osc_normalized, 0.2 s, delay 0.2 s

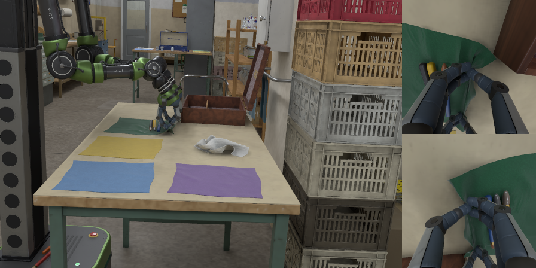R 519 -75 874, 0 0 -100, -100 6 0, 0, tips 0 -4 141, 12 4 144, -12 5 144. L 520 76 875, 0 0 -100, 100 5 0, 0, tips 0 4 146, 12 -4 147, -12 -5 147. Base. Camera 666 -1804 1286, -1 97 -25, 100 2 5

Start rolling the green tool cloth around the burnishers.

[0.000, 0.000, 0.000, 0.000, 0.000, 0.000, 1.00, 0.000, 0.000, 0.000, 0.000, 0.000, 0.000, 0.000, 0.000, 0.000, 0.002, 0.000, 0.003, 0.000, 0.000, 0.000, 1.00, 0.000, 0.000, 0.000, 0.000, 0.000, 0.000, 0.000, 0.000, 0.000, 0.000, 0.000, 0.000]
